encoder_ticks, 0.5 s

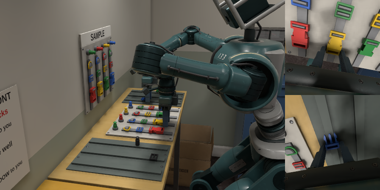R joints 108 48 -118 105 -82 73 -127, 450 -231 18, 0 0 -100, 1 -100 0, 38. L joints 107 21 -111 122 -83 69 -83, 320 41 21, -1 0 -100, 1 -100 0, 38. Torso joints 281. Base. Camera 170 1119 503, 21 -92 -32, -98 -22 -1
3273,2599,708,3248,1115,2883,599,38,3267,2287,785,3436,1101,2836,1105,38,281,0,0,2048

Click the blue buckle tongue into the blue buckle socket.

3296,2604,722,3252,1134,2911,595,22,3291,2298,808,3438,1139,2856,1092,46,281,0,0,2048
